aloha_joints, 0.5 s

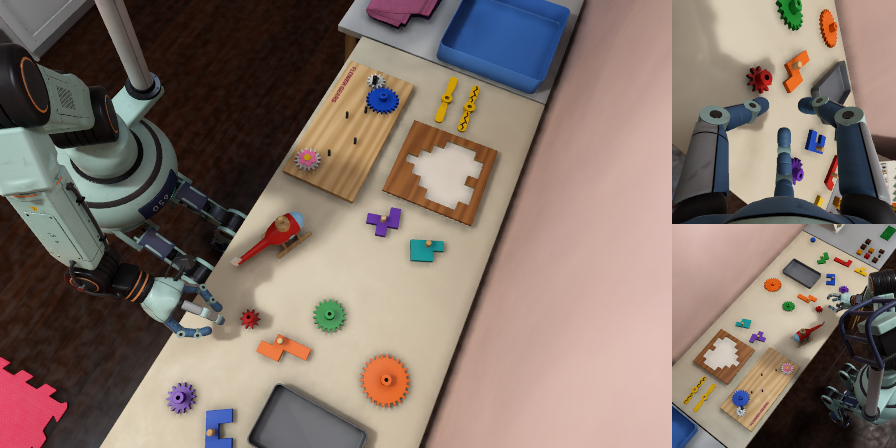R joints 47 20 136 -67 -51 82, 391 -215 87, 78 12 -62, 43 -81 39, 40, tips 0 -28 147, 23 14 147, -24 14 146. Torso joints 149. Base. Camera 683 -237 982, -17 35 -92, 88 47 2
[0.812, 0.358, 2.382, -1.173, -0.898, 1.434, 0.28, 0.000, -0.028, 0.147, 0.023, 0.014, 0.147, -0.024, 0.014, 0.146, 0.149, 0.000, 0.000, 0.000]

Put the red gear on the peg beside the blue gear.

[0.665, 0.300, 2.413, -1.135, -0.873, 1.434, 0.28, 0.000, -0.029, 0.147, 0.024, 0.014, 0.147, -0.024, 0.014, 0.147, 0.149, 0.000, 0.000, 0.000]
